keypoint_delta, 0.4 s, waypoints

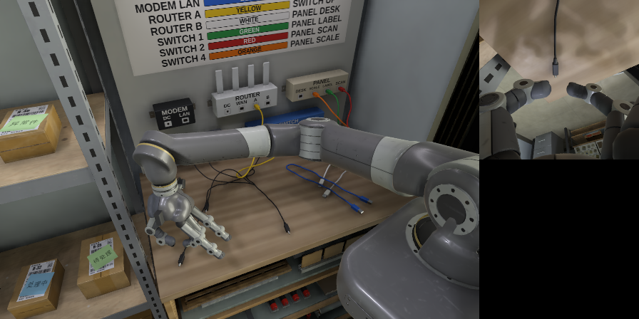R -188 646 503, 5 99 -15, 98 -8 -20, 21, tips 0 -24 158, 30 125 156, 0 21 160, -30 123 159. Base. Camera 711, -2 59 81, 100 4 0

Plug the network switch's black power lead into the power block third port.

R497562506499500498509499502t500500500i500500501m500500500r500503497 B500500500
